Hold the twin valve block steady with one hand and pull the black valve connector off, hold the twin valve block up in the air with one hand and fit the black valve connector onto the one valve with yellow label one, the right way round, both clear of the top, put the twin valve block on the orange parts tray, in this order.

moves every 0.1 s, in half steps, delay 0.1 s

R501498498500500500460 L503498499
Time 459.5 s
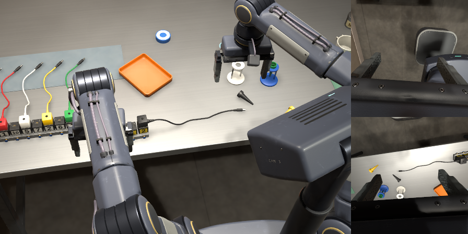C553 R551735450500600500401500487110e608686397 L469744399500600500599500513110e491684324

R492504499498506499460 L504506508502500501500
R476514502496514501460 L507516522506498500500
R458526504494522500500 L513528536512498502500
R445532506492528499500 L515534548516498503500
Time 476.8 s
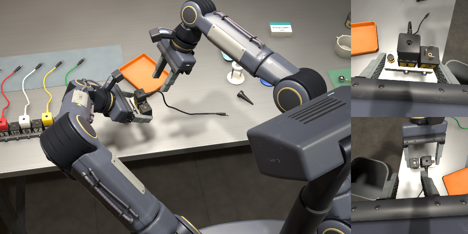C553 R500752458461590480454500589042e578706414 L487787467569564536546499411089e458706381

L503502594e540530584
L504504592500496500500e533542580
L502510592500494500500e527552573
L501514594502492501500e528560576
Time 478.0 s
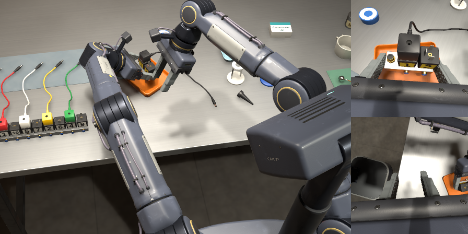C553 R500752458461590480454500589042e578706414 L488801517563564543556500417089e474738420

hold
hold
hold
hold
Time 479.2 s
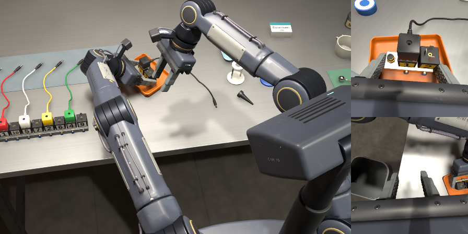C553 R500752458461590480454500589042e578706414 L488808517563564543556500417089e474743422

hold
hold
hold
hold
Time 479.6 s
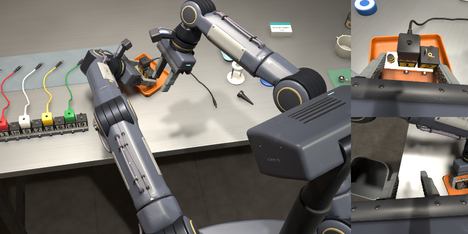C553 R500752458461590480454500589042e578706414 L488808517563564543556500417089e474743422

hold
hold
L503504497500500500513
hold
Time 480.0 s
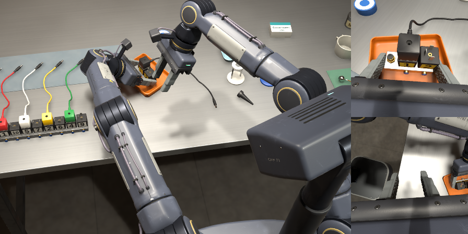C553 R500752458461590480454500589042e578706414 L488808517563564543556500417089e474743422

hold
hold
hold
hold
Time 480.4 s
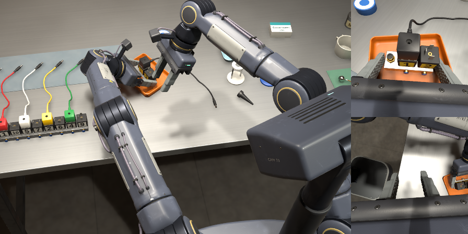C553 R500752458461590480454500589042e578706414 L488809517563564543556500417101e474743422

L499492496
L493474491
L484450486
L476424479
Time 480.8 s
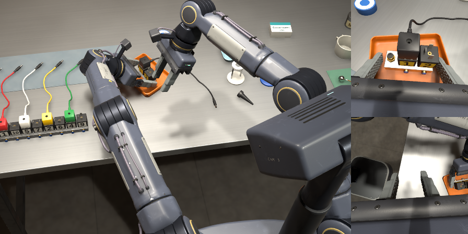C553 R500752458461590480454500589042e578706414 L487807516563564543556500417102e474742421

L473406476e485452476
L474398478e488458479
L477402481
L483408483
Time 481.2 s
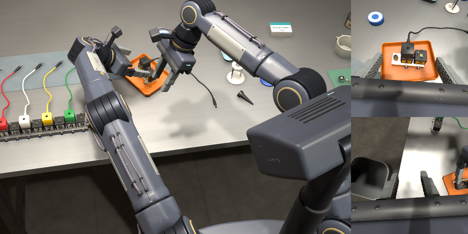C553 R500752458461590480454500589042e578706414 L481789512563564543557500418102e471731416

L488426487
L494458494
L501486496
hold
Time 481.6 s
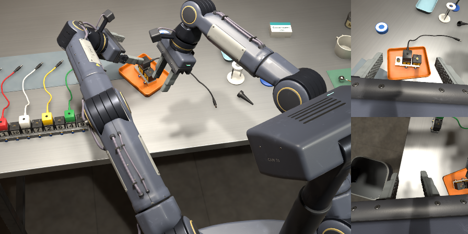C553 R500752458461590480454500589042e578706414 L477774510563564543557500418102e472725413

hold
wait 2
L501498498
hold
hold
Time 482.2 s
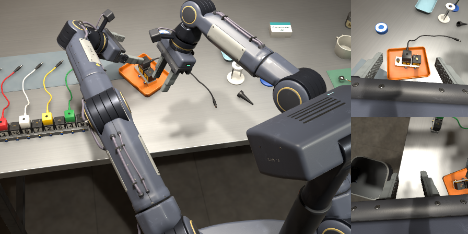C553 R500752458461590480454500589042e578706414 L477774510563564543556500417102e472725413

hold
hold
hold
hold
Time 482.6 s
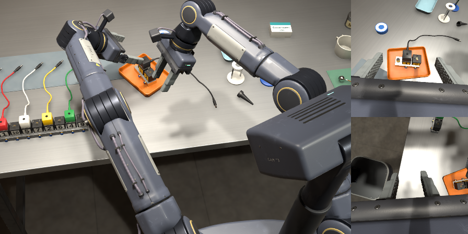C553 R500752458461590480454500589042e578706414 L477774510563564543556500417102e472725413

hold
hold
hold
hold
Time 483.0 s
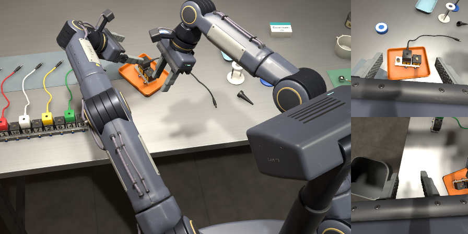C553 R500752458461590480454500589042e578706414 L477774510563564543556500417102e472725413

done
